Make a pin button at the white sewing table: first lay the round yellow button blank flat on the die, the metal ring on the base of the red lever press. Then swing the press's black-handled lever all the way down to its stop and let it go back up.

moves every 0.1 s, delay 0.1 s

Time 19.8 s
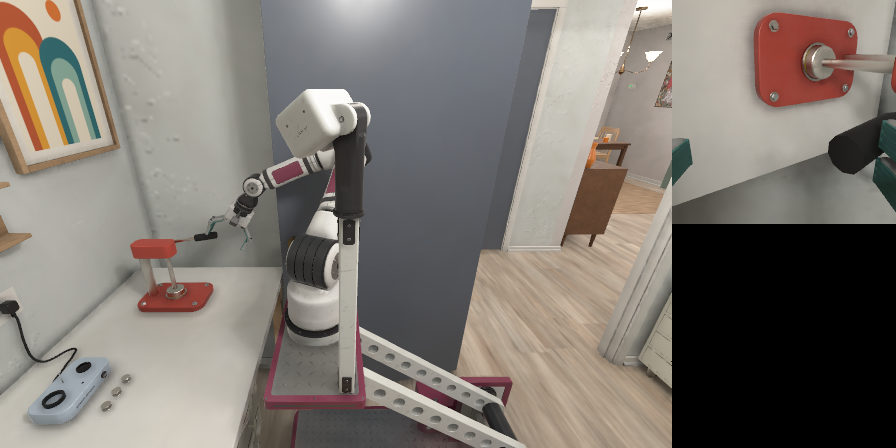C523 R400622506448585499415448499120e513539496

R484458500e489488496
R477455500e483488497
R471455500e476488498
R466459500e470490499
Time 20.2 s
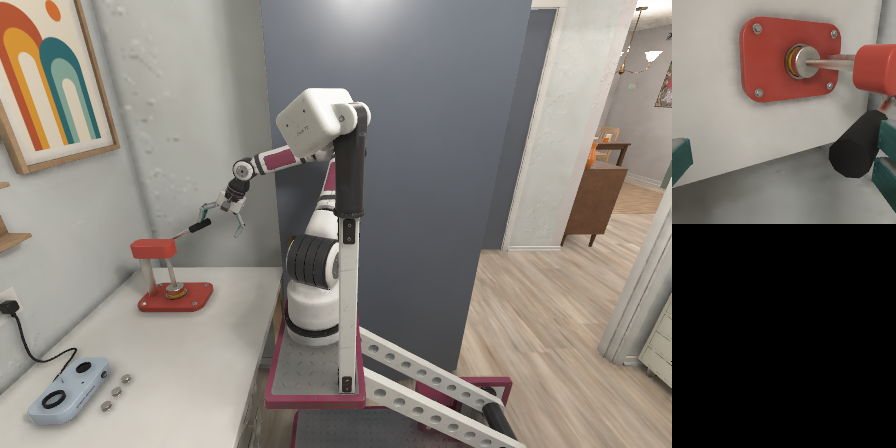C523 R393606506450587499413450499119e507535494

R462464499e465492500
R456468499e459495501
R452472499e454498502
R449478499e450501501
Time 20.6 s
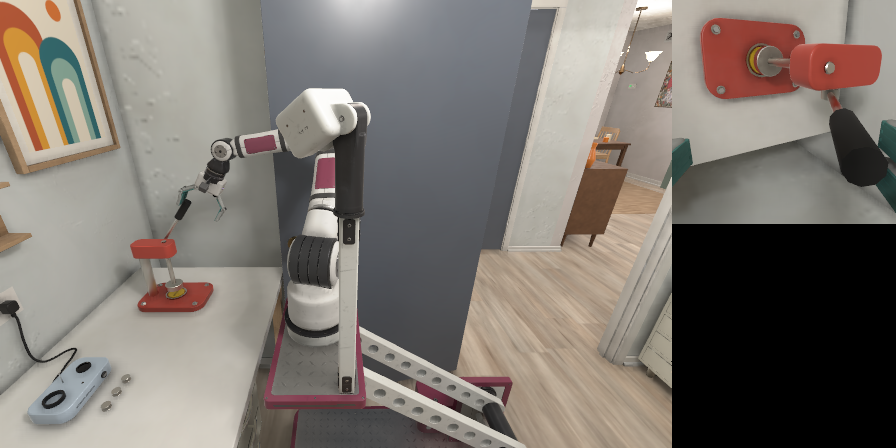C523 R376592506450587499413450499120e490533495

R450483499e450504500
R454490498e454506499
R459494498e459508499
R469497498
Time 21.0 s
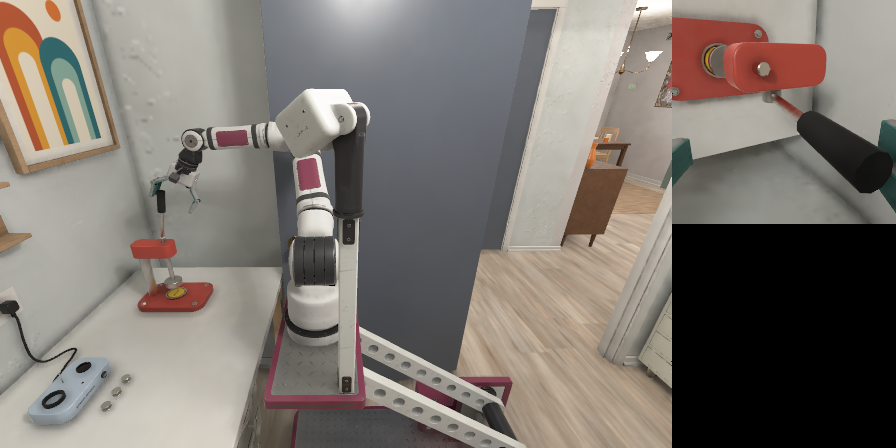C523 R355587506450587499413450499120e470535495

R476498499
R484497499
R490494499
R500486499
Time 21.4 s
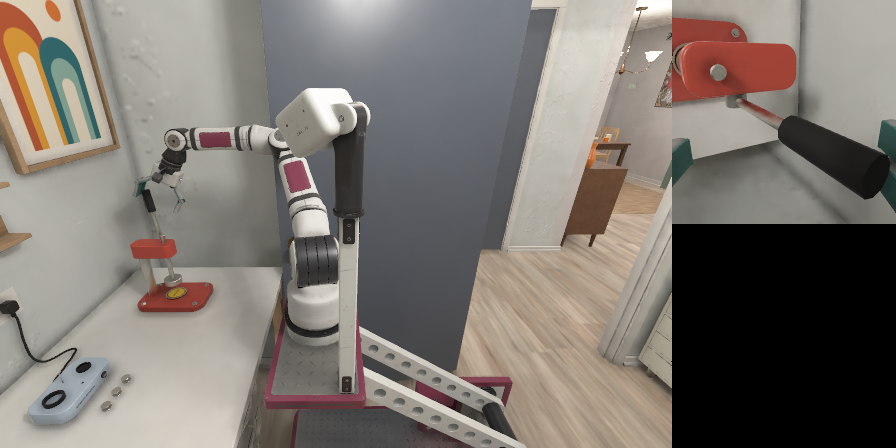C523 R345587506450587499413450499119e462537493

R509478499
R518473499e516489497
R525472499e522489498
R530474499
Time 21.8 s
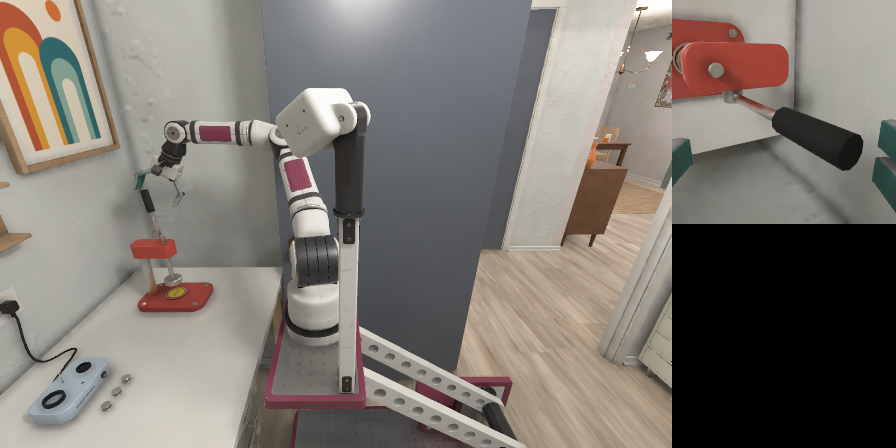C523 R350578506450587500413450499119e468532492

R531479500
R531484500
R528489499
R524492499e521497500
